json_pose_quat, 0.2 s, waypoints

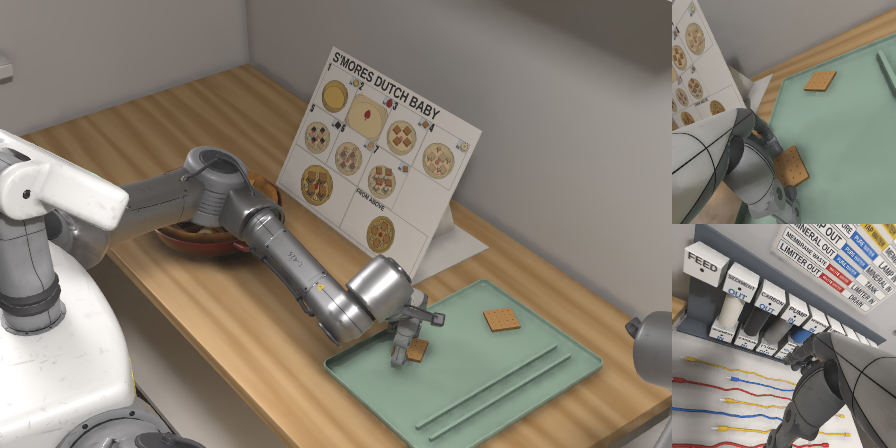R 714 -410 237, 0 0 -100, 97 -26 0, 104, tips 9 -10 133, 25 112 135, 7 113 135, -11 113 131. L 643 151 9, 0 0 -100, -75 -67 0, 28, tips 15 -21 123, 17 -82 124, 7 -47 80, -11 -44 71. Base. Camera -81 -942 1163, 39 72 -57, 87 -48 -1
{"right": {"position": [0.714, -0.410, 0.237], "rotation": [0.002, -0.793, -0.609, 0.000], "gripper": 0.104, "thumb": [0.009, -0.010, 0.133], "index": [0.025, 0.112, 0.135], "middle": [0.007, 0.113, 0.135], "ring": [-0.011, 0.113, 0.131]}, "left": {"position": [0.643, 0.151, 0.009], "rotation": [0.001, -0.913, 0.408, 0.001], "gripper": 0.028, "thumb": [0.015, -0.021, 0.123], "index": [0.017, -0.082, 0.124], "middle": [0.007, -0.047, 0.080], "ring": [-0.011, -0.044, 0.071]}, "base": [0.000, 0.000, 0.000]}

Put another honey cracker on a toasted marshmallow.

{"right": {"position": [0.713, -0.410, 0.237]}, "left": {"position": [0.643, 0.152, 0.008], "gripper": 0.027, "thumb": [0.014, -0.019, 0.125], "index": [0.017, -0.078, 0.123], "middle": [0.007, -0.047, 0.077], "ring": [-0.011, -0.044, 0.069]}}
